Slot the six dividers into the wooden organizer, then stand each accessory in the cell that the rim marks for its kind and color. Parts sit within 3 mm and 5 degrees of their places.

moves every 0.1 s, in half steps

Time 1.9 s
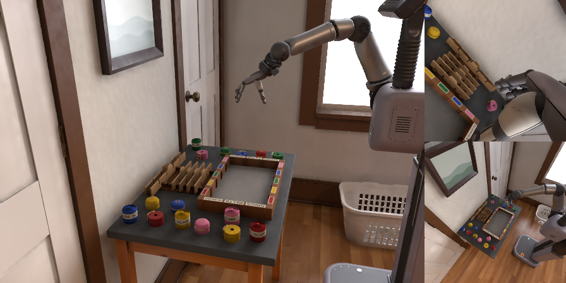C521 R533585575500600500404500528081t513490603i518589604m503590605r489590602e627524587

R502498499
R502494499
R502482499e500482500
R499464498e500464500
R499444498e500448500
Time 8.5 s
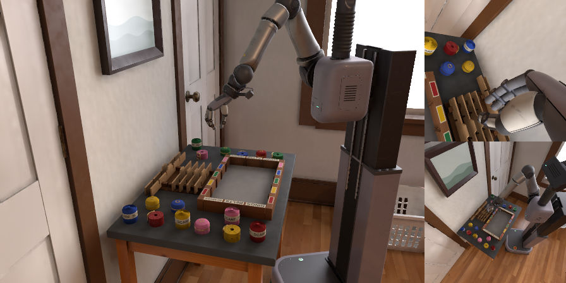C521 R500603558500600500402500480014t512526605i518553606m503552605r490553602e565503593

R404572559500524500500
R397580563501526502500
R396580566501526502500
R394582567501528502500
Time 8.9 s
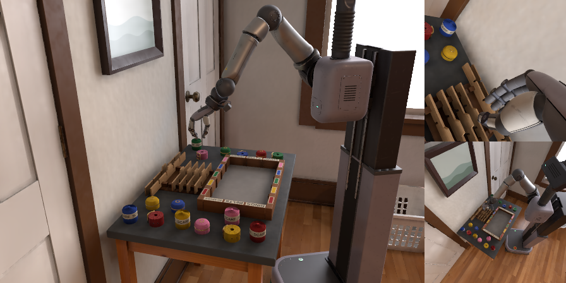C521 R483616569500600500400500494014t512526605i518553606m503552605r490553602e550514595

R394580567501528502500
R393582565500528500500
R393580565500526500500
R393580563501526502500
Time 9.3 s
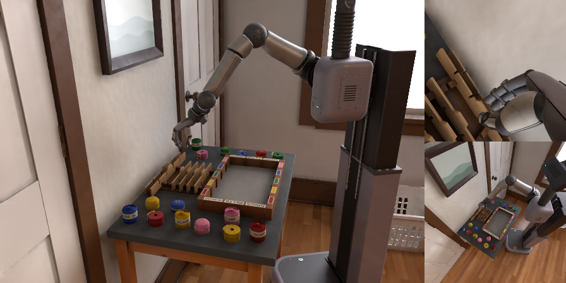C521 R466630579501600500400501510014t512526605i518553606m503552605r490553602e537529596

R393578563501526502500
R396576562501526502500
R411566554500524500500
R433552545500518500500
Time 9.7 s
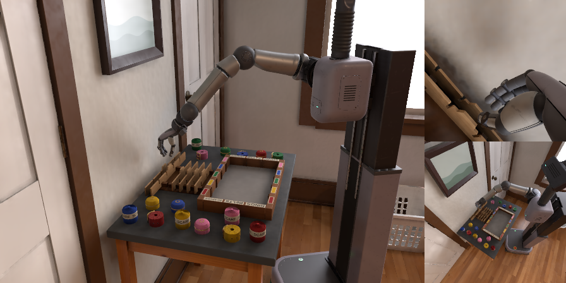C521 R449643589501600500403501524014t512526605i518553606m503552605r490553602e529549602

R459530527501512502500
R479514514501506502500
hold
hold
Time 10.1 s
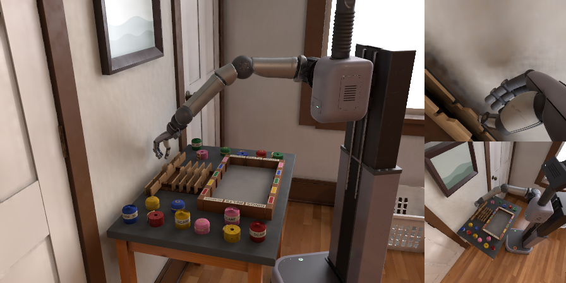C521 R445646592500600500404500527014t512526605i518553606m503552605r490553602e527559604

hold
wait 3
R505494496
hold
hold
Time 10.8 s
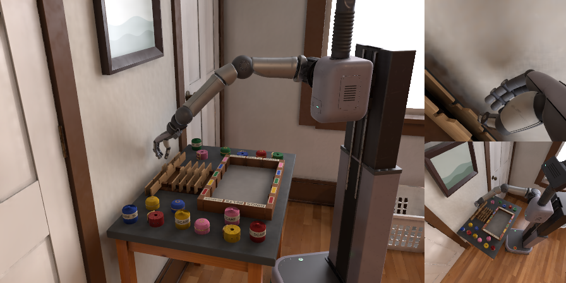C521 R445645592500600500404500527014t512526605i518553606m503552605r490553602e527558604

hold
hold
R502514499
R501534497
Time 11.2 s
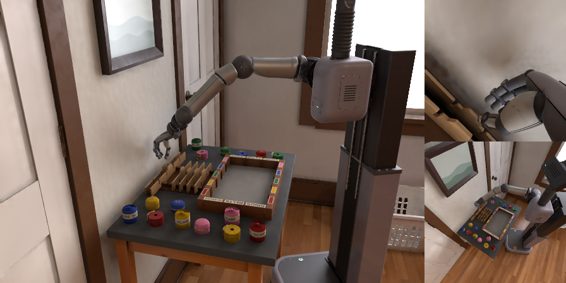C521 R446646592500600500404500527014t512526605i518553606m503552605r490553602e527558604

R501554497
R501562497
R501556497
R502544499
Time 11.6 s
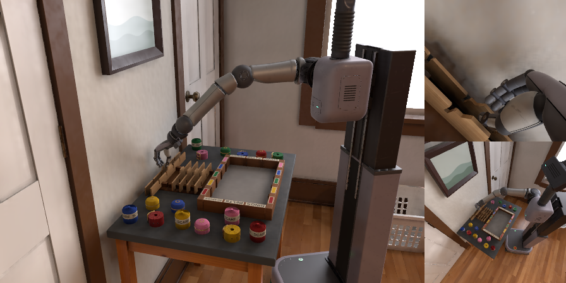C521 R445656591500600500404500527014t512526605i518553606m503552605r490553602e527567602

R502526499
hold
hold
hold
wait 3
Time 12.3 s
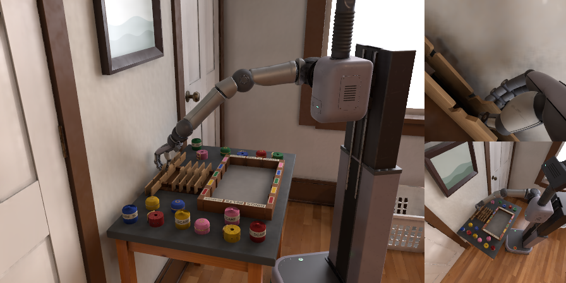C521 R445659592500600500404500527014t512526605i518553606m503552605r490553602e528571602

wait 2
Rt502515498i500487496m500493500r500493500
Rt502519497i500486495
Rt502516497i499487495
Rt502514495i498487493
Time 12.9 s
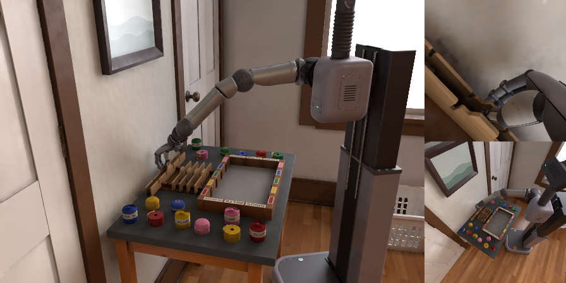C521 R445658592500600500404500527001t513534605i518546604m503548606r489548603e528571602

Rt502517492m500496498r500497499
Rt501516492m500494497r500496498
Rt502517491m500494496r500498499
Rt503520489m501494497
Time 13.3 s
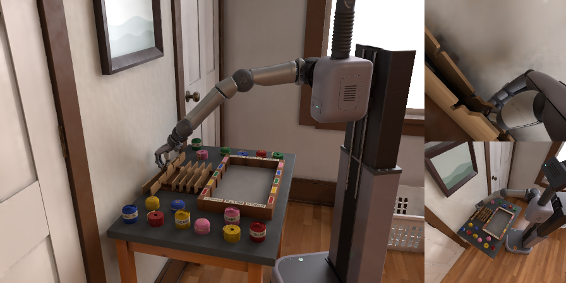C521 R445659592500600500404500527000t513533604i514545603m503545605r489545601e528571602

Rt504524486r500501501
hold
hold
R504486499
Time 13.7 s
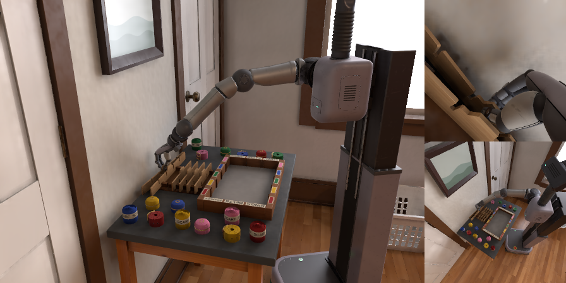C521 R445659592500600500404500527000t513534603i514546603m504546605r489546602e528571602

R504474499
R502458499
R501444497
R501430497
